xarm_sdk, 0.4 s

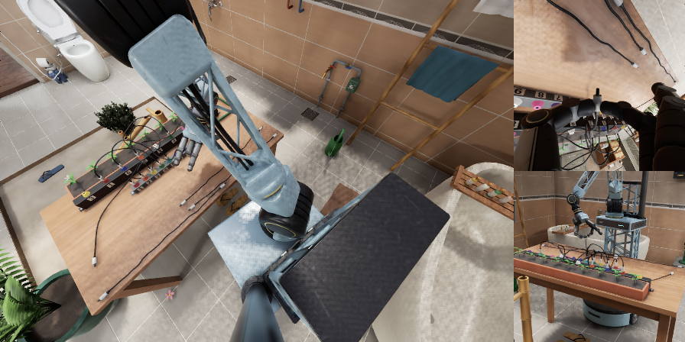R 561 114 155, 0 49 -87, -66 66 37, 6, tips 0 -18 158, 30 98 176, 0 11 158, -30 95 177. Base. Camera -8 162 830, 39 -30 -87, -61 -79 0
arm.set_servo_cartesian([560.7, 113.8, 155.1, 156.7, 18.9, -142.9])
arm.set_gripper_position(34)
arm.move_thumb(0.0, -18.4, 157.5)
arm.move_index(30.3, 97.6, 175.5)
arm.move_middle(0.0, 11.0, 158.0)
arm.move_ring(-30.3, 94.7, 176.7)
base.move(0.0, 0.0, 0.0)

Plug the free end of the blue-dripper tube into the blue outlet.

arm.set_servo_cartesian([622.9, 142.5, 217.5, 148.5, 47.2, -148.2])
arm.set_gripper_position(0)
arm.move_thumb(0.0, 3.6, 141.6)
arm.move_index(30.3, 97.4, 175.7)
arm.move_middle(0.0, -21.6, 131.4)
arm.move_ring(-30.3, 95.2, 176.1)
